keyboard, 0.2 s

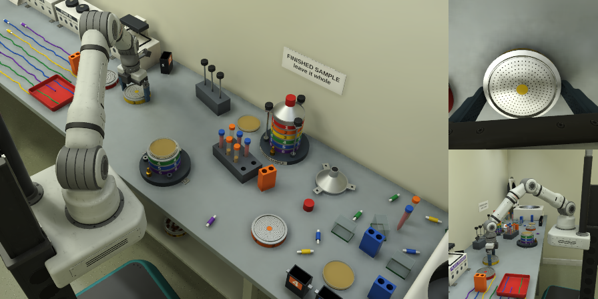R -348 1183 1437, 0 100 0, 83 0 -55, 110. Base. Camera 1203, 0 72 69, 100 0 0

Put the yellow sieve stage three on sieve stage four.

> d3 f1 w4 x40
